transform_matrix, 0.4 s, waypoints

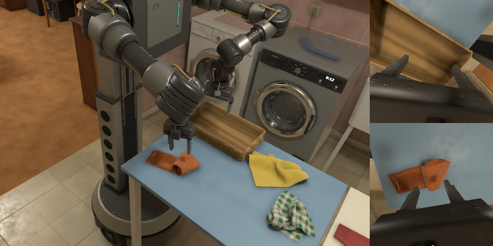R 342 -156 97, 13 1 -99, 97 20 13, 63. L 339 111 133, 0 -1 -100, -99 -17 0, 110. Base. Camera 769 -894 903, -39 68 -62, 83 55 9
right matrix: -0.205 0.971 0.126 0.342 0.979 0.205 0.013 -0.156 -0.013 0.126 -0.992 0.097; gripper: 0.063
left matrix: 0.170 -0.985 0.001 0.339 -0.985 -0.170 -0.006 0.111 0.006 0.000 -1.000 0.133; gripper: 0.110
base: 0.000 0.000 0.000

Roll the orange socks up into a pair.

right matrix: -0.212 0.878 -0.429 0.393 0.977 0.186 -0.101 -0.145 -0.008 -0.441 -0.898 0.103; gripper: 0.088
left matrix: 0.170 -0.985 0.000 0.340 -0.985 -0.170 -0.004 0.109 0.004 0.000 -1.000 0.133
